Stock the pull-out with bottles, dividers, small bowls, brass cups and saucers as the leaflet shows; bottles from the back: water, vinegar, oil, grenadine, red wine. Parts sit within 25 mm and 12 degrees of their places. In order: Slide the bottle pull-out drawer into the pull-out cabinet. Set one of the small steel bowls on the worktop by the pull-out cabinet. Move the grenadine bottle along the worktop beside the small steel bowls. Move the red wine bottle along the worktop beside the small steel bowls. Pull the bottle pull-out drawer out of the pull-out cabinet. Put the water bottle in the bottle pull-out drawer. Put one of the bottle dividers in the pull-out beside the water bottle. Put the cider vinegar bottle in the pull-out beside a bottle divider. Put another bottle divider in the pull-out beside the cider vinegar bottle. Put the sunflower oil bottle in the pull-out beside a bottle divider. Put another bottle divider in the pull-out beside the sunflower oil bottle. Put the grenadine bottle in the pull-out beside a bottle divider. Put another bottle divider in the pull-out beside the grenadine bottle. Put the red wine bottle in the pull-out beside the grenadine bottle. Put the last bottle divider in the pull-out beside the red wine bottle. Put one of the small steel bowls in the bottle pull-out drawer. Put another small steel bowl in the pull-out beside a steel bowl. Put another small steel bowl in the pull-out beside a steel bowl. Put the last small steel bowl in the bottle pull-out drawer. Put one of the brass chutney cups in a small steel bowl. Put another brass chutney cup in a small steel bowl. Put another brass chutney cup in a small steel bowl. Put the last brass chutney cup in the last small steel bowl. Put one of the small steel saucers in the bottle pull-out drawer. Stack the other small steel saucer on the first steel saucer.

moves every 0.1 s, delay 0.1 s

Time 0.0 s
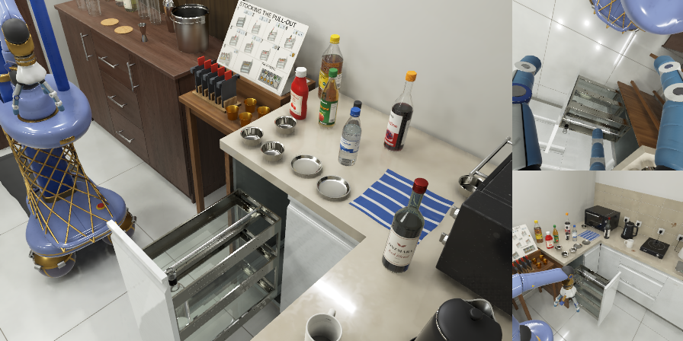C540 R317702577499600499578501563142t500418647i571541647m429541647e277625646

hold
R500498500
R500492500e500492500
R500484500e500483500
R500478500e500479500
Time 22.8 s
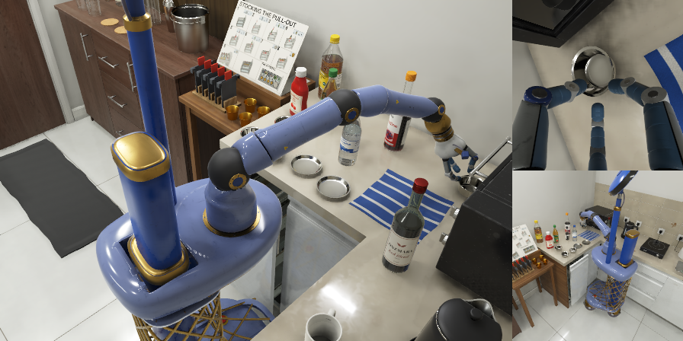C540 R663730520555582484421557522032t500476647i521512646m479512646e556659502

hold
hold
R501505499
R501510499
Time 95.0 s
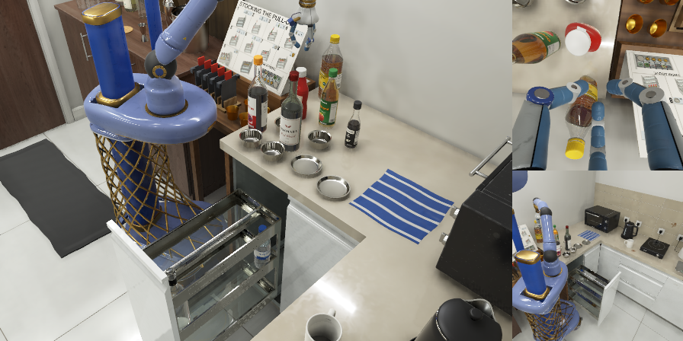C540 R542682647500600500467500594027t500478646i519511646m481511646e466617618

R450513519500495501500
R450512519500495501500
R450512519500496501500
R450513519500496501500
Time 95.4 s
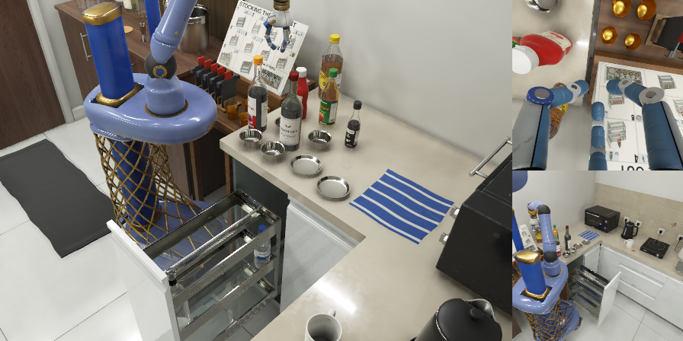C540 R520688656501600500460500592027t500478646i519511646m481511646e450607619

R450513519500495501500
R450512519500495501500
R451513519500495501500
R451513519500495501500
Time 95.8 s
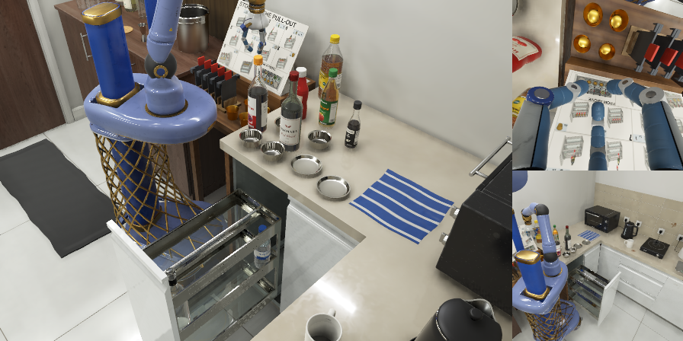C540 R498694664501600500453501589027t500478646i519511646m481511646e437603619

R451513519500495501500
R453515518500494501500
R462519515500492501500
R472524511500490501500
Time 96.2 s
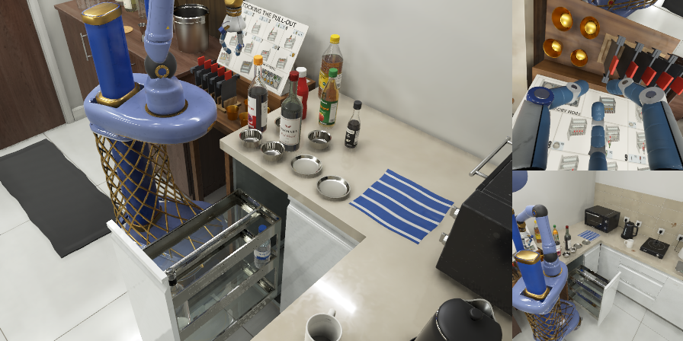C540 R477700673501600499446501584027t500478646i519511646m481511646e428601620

R483530506501488501500
R492532502501489501500
R497526501501492500500
R499519500500495500500
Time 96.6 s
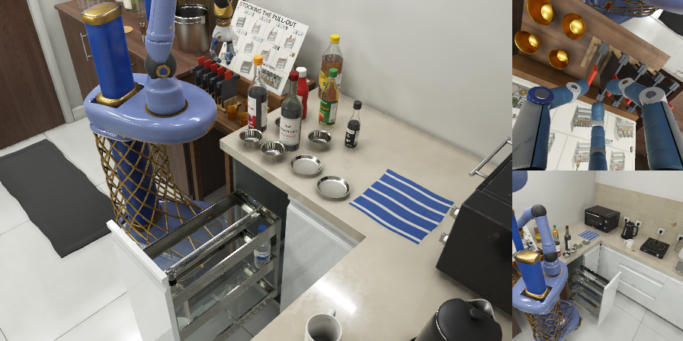C540 R469713676500600500433500574027t500478646i519511646m481511646e432602623

R500510500500497500500
hold
hold
hold
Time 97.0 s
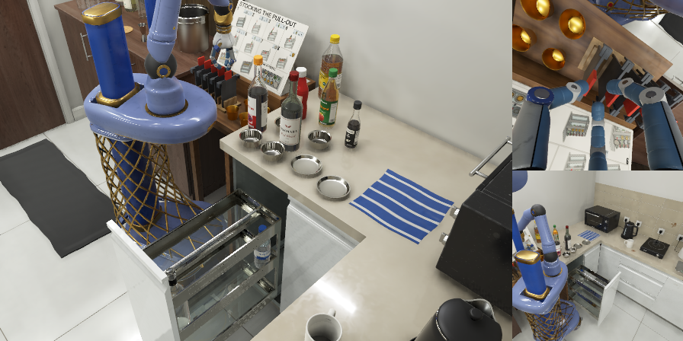C540 R468718677499600500429500571027t500478646i519511646m481511646e436603624

R502503500
R505507500
R506511501
R506514501t500502500i498499500m501499500
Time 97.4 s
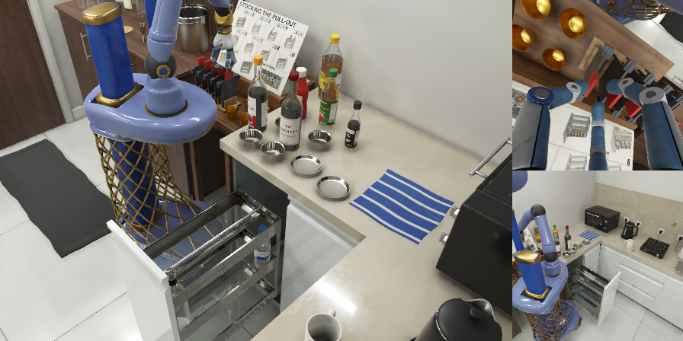C540 R470720677500600500429500571027t500478646i519511646m481511646e438604625

R504514500t500504500i496498500m503498500
R501512499t500504500
R499507500t500504500i496498500m503498500
Rt500504500i496498500m503498500
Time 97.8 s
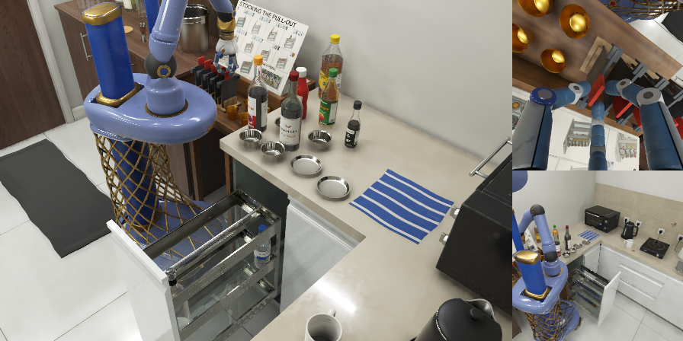C540 R471726677499600500429500571021t500482646i516509646m483510646e443606627

Rt500504500i496498500m503498500
Rt500504500i496498500m504498500
Rt500504500i496498500m504498500
Rt500502500i496497500m504498500
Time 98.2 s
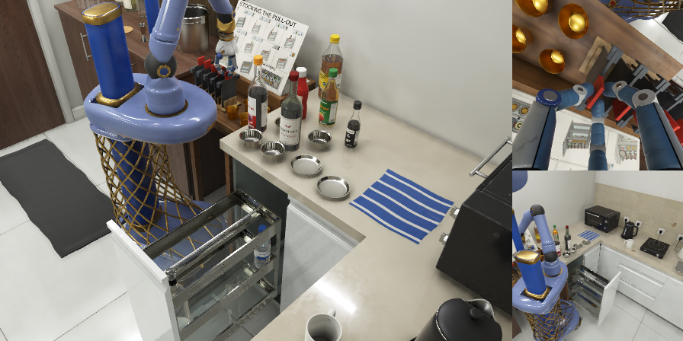C540 R471726677500600500429500571011t500487646i511507647m488508646e443606627

Rt500499500i496497500m504497500
Ri495496500m499500500
Ri495496499
R500495500t500504498i496497497m504497498
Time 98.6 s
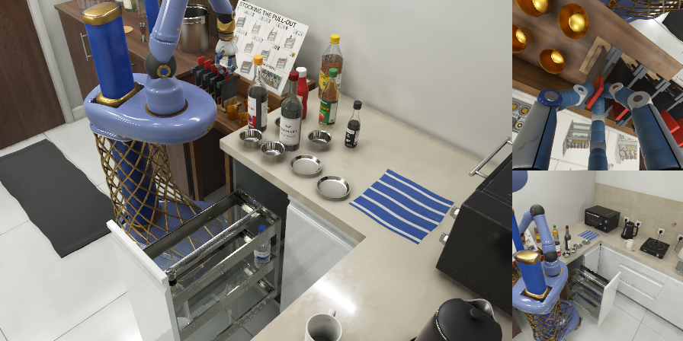C540 R471726677500600500429500571008t500486647i508505648m490506647e443606627

R500489500t500509496i491494493m511493495
R500479499t500514494i486491490m516491491
R501468499500501500500t500514493i486490489m514491491
R500459500500504500500m514491491
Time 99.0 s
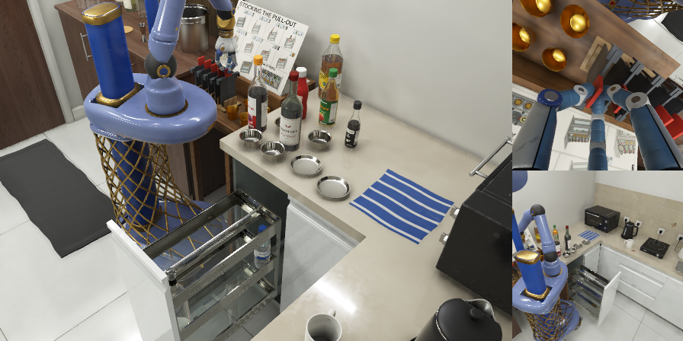C540 R471719677500600500430500571002t500488646i505505646m493505645e437603624

R500452501500506500500i486490490
R500448501500509500500
R500446500500512501500
R501445499500513501500
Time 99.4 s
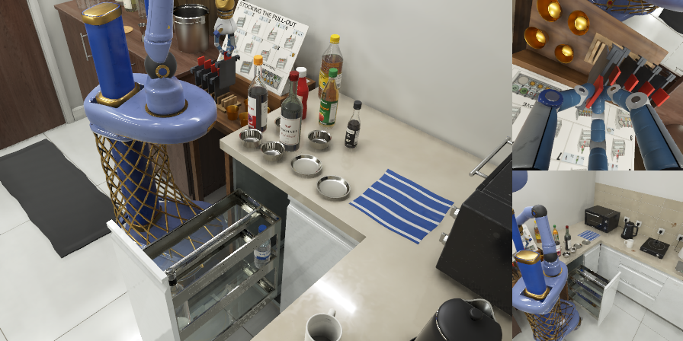C540 R471701677501600500436500577001t500488646i505504646m494504645e426601620

R502445498499513501500
R507448494499513501500
R512451490499512501500
R519454483500510500500
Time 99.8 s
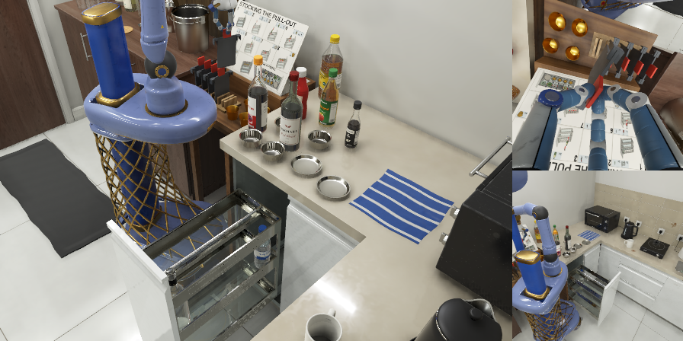C540 R472677676500600500453500588001t500488646i505504646m494504645e417600617

R525457478500509500500
R528460475499509500500
R530461473499509500500
R530461472499509500500
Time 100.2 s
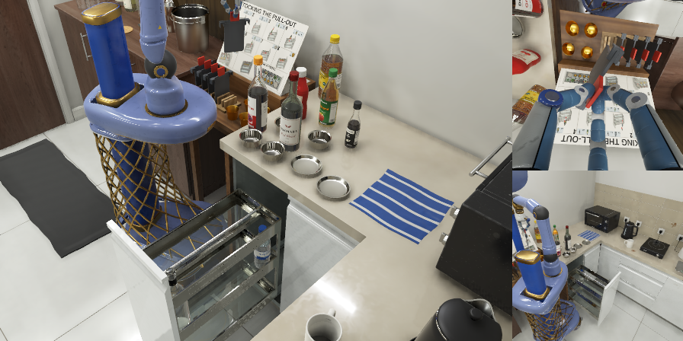C540 R481658667500600501466500594001t500488646i505504646m494504645e418600616

R529461472499509500500
R527465469500508500500i487491491
R525470465500507500500
R520477458499507500500
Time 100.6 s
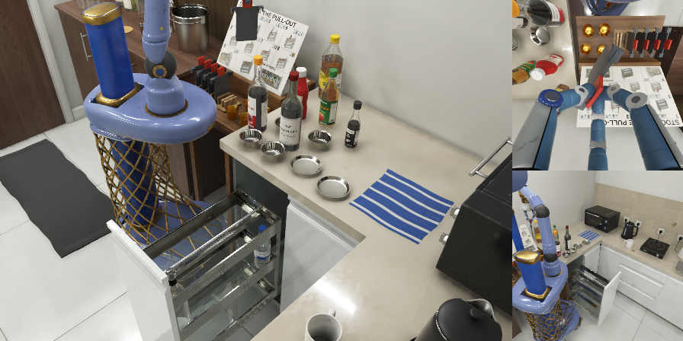C540 R493641654500600501478499598001t500488646i505504646m494504645e425600616

R516483452499507500500
R512488448499506500500
R510491446499505500500
R509492445499505500500
